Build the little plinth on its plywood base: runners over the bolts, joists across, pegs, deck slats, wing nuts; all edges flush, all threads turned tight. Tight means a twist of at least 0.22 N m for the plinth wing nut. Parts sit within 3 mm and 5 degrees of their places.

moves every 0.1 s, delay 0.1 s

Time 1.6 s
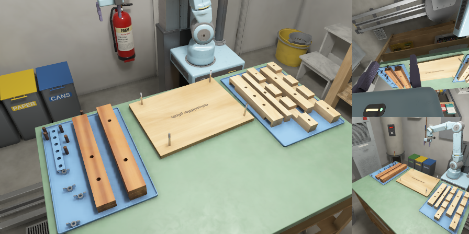C544 R439641548500600500591500541072e513573578

hold
R505501498
R512502496
R525503492
R538504488500500500496
R547505485
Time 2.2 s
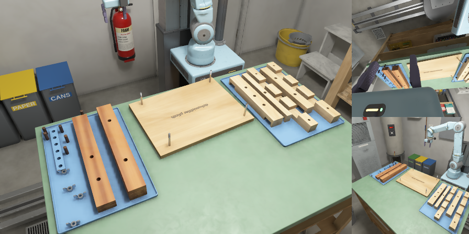C544 R446642545500600500591500541070e517572578

R550505483
R549505483
R550506484500500500497
R551506484
R551506484
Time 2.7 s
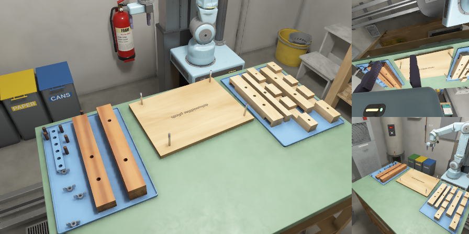C544 R474645536500600500591500541065e537571579

R549506483e532503504
R548506483500500499497e530504503
R550506483
R551505484
R550506484
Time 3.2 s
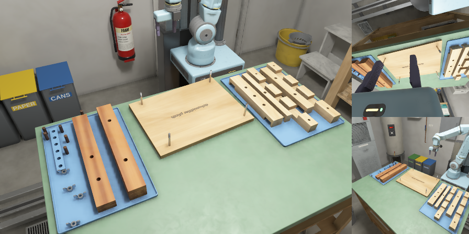C544 R498648528500600500591500541062e554573582

R550506483500500500496e522505507
R550506483e520505505
R550505483e517505505
R549506484e514504504
R550506483499500499497e513504502
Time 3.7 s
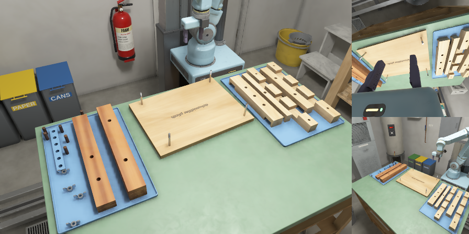C544 R526651519500600500591500541058e566575585

R549505483e512504499
R549505483500500500500e511504497
R549506483e512505494
R549506483500500499497e515506492
R549505483e518507491
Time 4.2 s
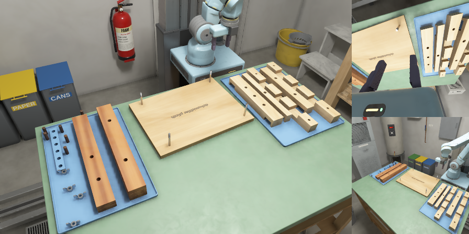C544 R556655509499600501591500541053e573578584

R550505483e522510490
R549505483e526513489
R550506482499500500497
R551506482
R550505483
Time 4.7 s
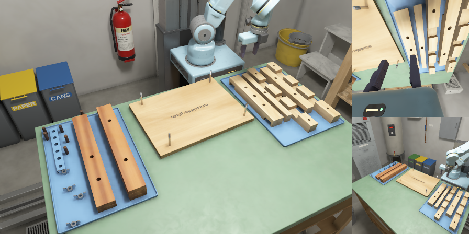C544 R583658499499600500591501541049e586585579

R549505483
R550506482500500499497
R545511484
R539517486
R529524489
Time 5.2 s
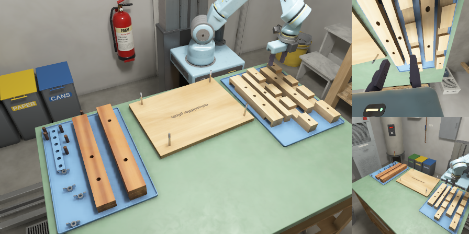C544 R609663491500600500591500541046e601596571

R517530493
R508532496
R502531498
R499530500
R500530500
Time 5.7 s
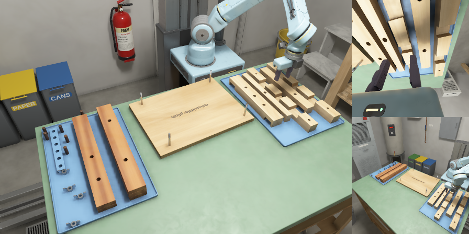C544 R616680488500600500591500541046e611606567

R500527500
R500522500
R499514500
hold
hold
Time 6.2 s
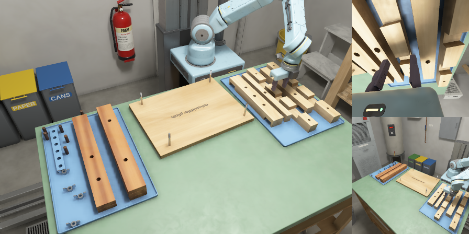C544 R616691488500600500591500541046e616612565

hold
hold
R501505500
R501511501500499500500
R501516501
R501517500
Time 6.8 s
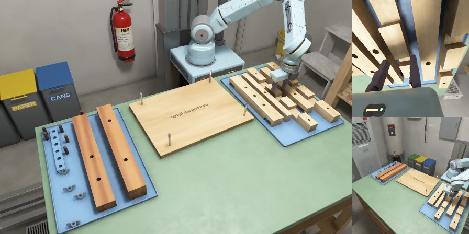C544 R617694488500600500591500541046e616613565

R500515499
R498511500
R499506500
hold
hold
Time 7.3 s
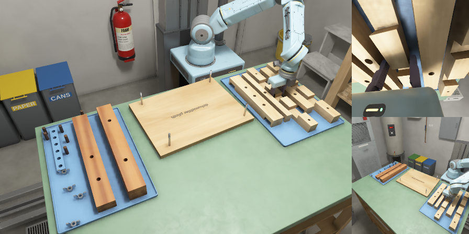C544 R616700488500600500591500542046e619617563

R500499500499500500460
R500500500499500500460
R500500500500500500460
R500500500501500500490
R500500500500500500490
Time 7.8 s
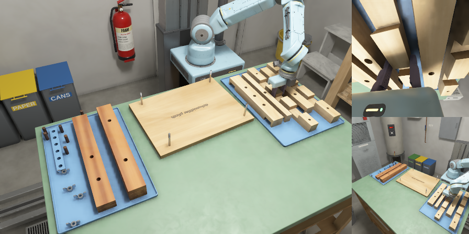C544 R616700488500600499591500542038e619617564

R500500500500500500490
R500499500
R500492500
R500482500
R500468500
